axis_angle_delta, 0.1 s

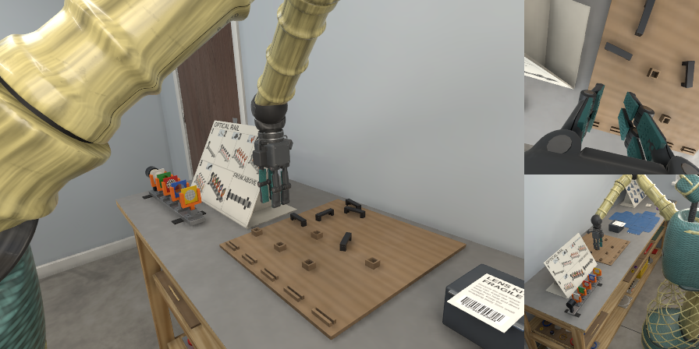R 679 -226 977, -1 1 -100, -41 -91 0, 36. Base. Camera -7 -617 1284, 81 50 -30, 50 -86 -8

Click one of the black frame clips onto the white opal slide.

position: 4.4 -2.9 -1.1; rotation: -0.81 -0.56 -0.18 0.4
base: 0.0 0.0 0.0
